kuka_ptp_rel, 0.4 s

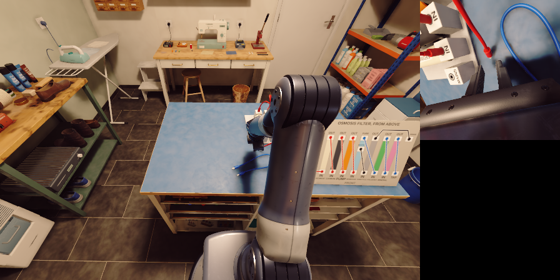R joints 3 41 94 -32 27 -66, 570 -81 56, 34 -26 -90, -94 -3 -35, 25. Torso joints 517. Base. Camera 21 155 692, 68 1 -74, 2 -100 0

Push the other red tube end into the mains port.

PTP_REL {A1 2.54, A2 2.83, A3 -1.25, A4 -0.69, A5 -2.06, A6 -0.88}
